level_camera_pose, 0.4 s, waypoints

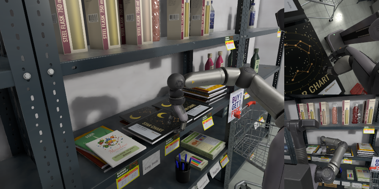R 115 411 770, -47 83 29, 71 55 -43, 27, tips 13 20 104, 18 60 105, 3 59 105, -10 60 102. Base. Camera 459, -2 32 95, 100 5 0
R529603443453583529571555457027t500500500i500500500m500500500r500500500 B500500500

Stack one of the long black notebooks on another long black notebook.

R524603448452583529571556457027i500498501
